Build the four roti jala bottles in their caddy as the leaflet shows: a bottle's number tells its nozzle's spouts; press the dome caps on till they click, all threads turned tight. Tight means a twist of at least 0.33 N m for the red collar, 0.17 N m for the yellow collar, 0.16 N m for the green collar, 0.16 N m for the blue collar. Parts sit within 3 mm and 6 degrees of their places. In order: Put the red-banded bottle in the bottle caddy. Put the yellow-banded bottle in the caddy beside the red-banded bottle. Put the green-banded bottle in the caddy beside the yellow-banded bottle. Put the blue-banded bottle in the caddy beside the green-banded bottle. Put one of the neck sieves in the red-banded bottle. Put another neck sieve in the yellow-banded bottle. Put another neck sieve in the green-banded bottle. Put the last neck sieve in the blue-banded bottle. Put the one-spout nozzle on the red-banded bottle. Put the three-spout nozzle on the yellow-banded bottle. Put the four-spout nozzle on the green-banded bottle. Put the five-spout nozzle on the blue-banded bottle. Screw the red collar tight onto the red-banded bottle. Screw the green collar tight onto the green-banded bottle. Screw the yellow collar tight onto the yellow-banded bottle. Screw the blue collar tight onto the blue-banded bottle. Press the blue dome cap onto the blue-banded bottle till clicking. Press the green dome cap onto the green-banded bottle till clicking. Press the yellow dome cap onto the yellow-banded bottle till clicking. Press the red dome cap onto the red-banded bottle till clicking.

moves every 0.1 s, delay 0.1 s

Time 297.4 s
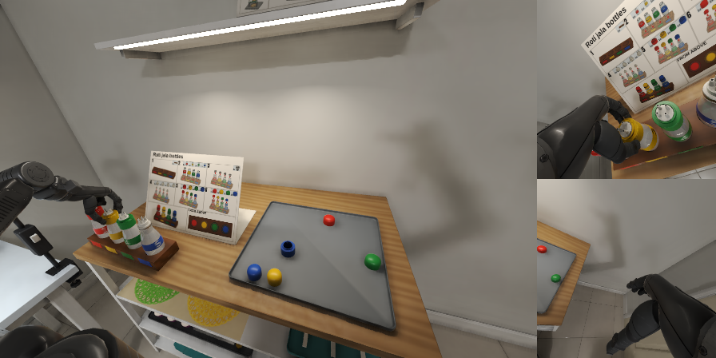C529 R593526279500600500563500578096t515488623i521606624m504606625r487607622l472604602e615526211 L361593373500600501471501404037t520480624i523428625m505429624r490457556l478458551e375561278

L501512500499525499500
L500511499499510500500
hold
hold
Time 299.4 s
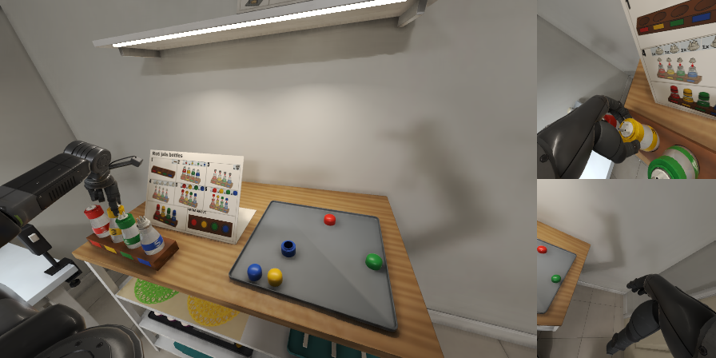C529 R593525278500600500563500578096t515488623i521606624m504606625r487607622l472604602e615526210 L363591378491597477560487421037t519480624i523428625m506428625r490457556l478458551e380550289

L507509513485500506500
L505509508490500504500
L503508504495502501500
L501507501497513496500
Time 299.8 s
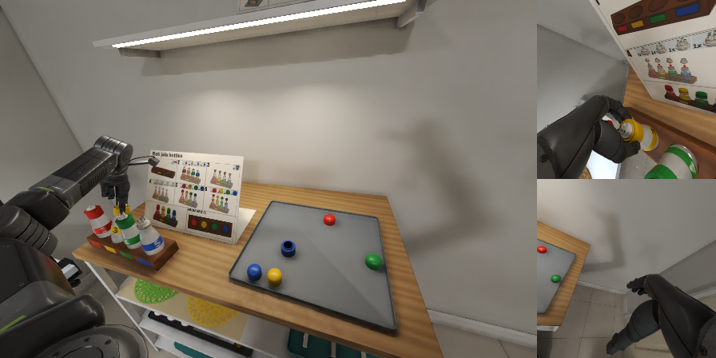C529 R593525278500600500563500578096t515488623i521606624m504606625r487607622l472604602e615526210 L365593382485591461561477424037t518481624i523429625m506430624r490457556l478458551e387553305

L501507501496524490500t505465489i499515496m500514495
L501506501495531486500
L501506501495531486500t498465489i499516496m500513496
L501503500496522491500
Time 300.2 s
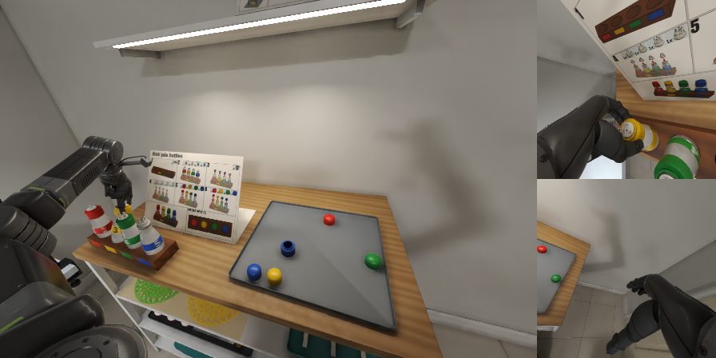C529 R593525278500600500563500578096t515488623i521606624m504606625r487607622l472604602e614526211 L365593383485591461533467412036t525482624i523430624m505432623r490457556l478458551e387553305

L500500500
L499497499501502499500
L499494497504500498500
L497493492509501497500
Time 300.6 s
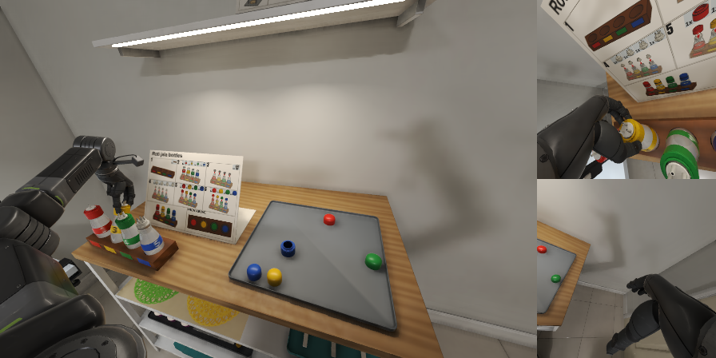C529 R593525278500600500563500578096t515488623i521606624m504606625r487607622l472604602e615526210 L365593382485591461519464409037t521482625i524429625m505431624r490457556l478458551e387553305

L495492487514501495500t500465489
L494493481518500493500e476498452
L494494480519500492500t503466490m500514495
L494498480518500492500
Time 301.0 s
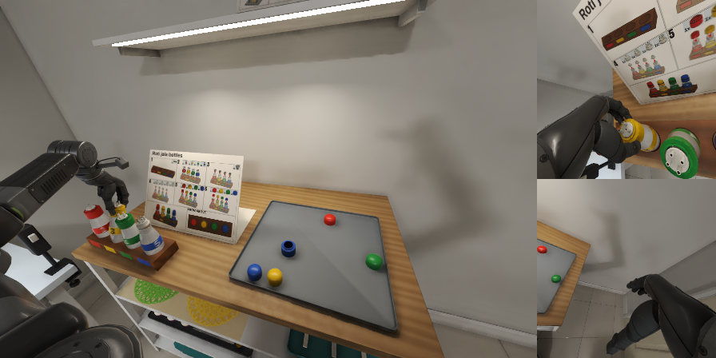C529 R593525278500600500563500578096t515488623i521606624m504606625r487607622l472604602e615526209 L363591378491597478517480404037t519481624i524429625m505430624r490457556l478458551e381551292

L494500482517500493500
L496502485513500494500
L497502490509500496500t502466489i497517495
L499501495
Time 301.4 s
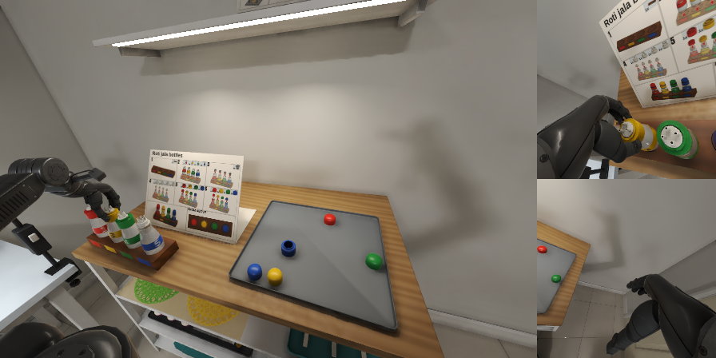C529 R593525278500600500563500578096t515488623i521606624m504606625r487607622l472604602e615526210 L362591373499600498516498401037t521481625i524429625m505430624r490457556l478458551e376554275

hold
L502500500500500500500
hold
Lt502467489
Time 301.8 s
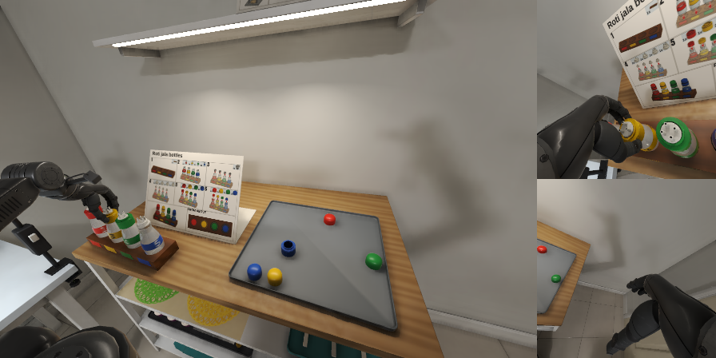C529 R593525278500600500563500578096t515488623i521606624m504606625r487607622l472604602e615526210 L361591372500600500516500401036t522481624i523428625m505430624r490457556l478458551e375556272

hold
Lt501483496i499509498m500507497
L501499500t499500500i500501500m500501500
Lt499501500i500499500m500499500
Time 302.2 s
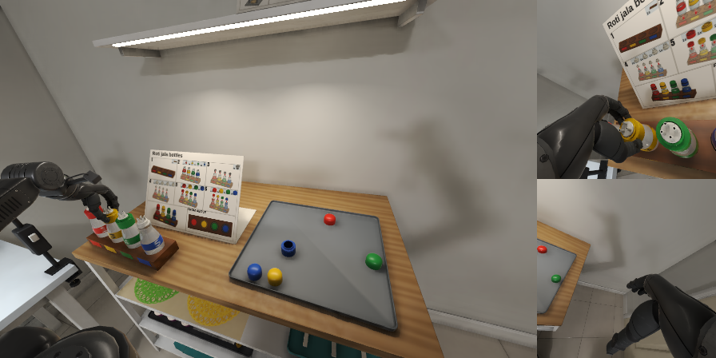C529 R593525278500600500563500578096t515488623i521606624m504606625r487607622l472604602e615526210 L361591372500600501516501401037t523481624i523428625m505430624r490457556l478458551e375556272

Lt499501500i500499500m500498500
Lt499501500i500498500m500498500
Lt500502500i500497500m500497500
L501493499t497507500i500491500m501490501r500501502l500502503
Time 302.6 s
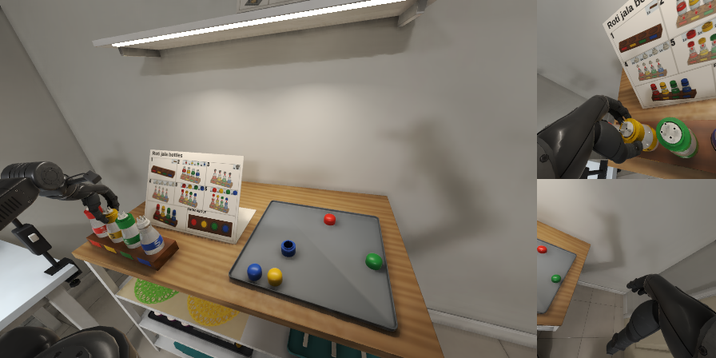C529 R593525278500600500563500578096t515488623i521606624m504606625r487607622l472604602e615526210 L361591372500600500516500401042t522484624i523425625m505428624r490457556l478458551e375556272

L501483499t495506500m501490501r500502506l500501503
L503468499t495504500r500500505l501502506
L507456499500502500500t496501500i501499500r500500503l501500503
L520458498500505500500t498501500i501499500m501498500r500500502l500500503
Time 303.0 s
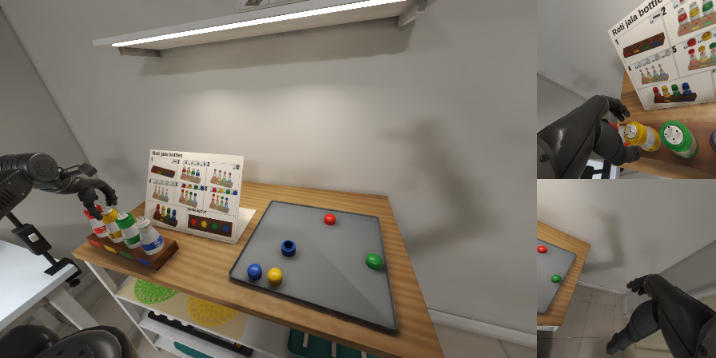C529 R593525278500600500563500578096t515488623i521606624m504606625r487607622l472604602e615526210 L362584372500600500516500401057t517490624i523417625m506418625r490458561l478460556e375554272

L538472496500511500500r500500502l500500502
L553489494500515500500t499500500i500499500m500499500r500500502
L558498493500516500500r500500502
L560501493500517500500l500500501
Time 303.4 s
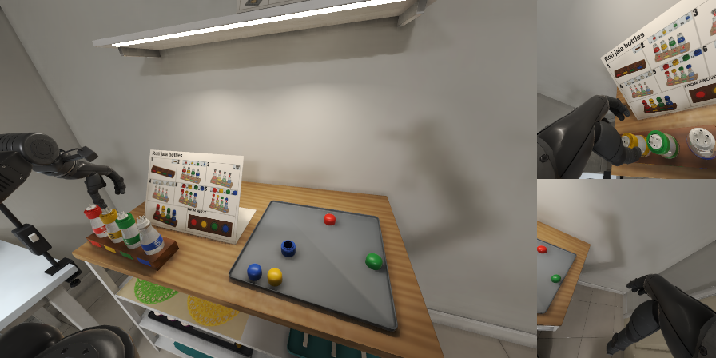C529 R593525278500600500563500578096t515488623i521606624m504606625r487607622l472604602e615526210 L376575370500600501501501400059t515490624i524416625m506416625r490459564l478460558e375552273

L560502493500517500500r500501501
L560502493500517500500r500501501e500506505
L559503493500517499500l501501501e501505510
L559503493500517499500e502505513
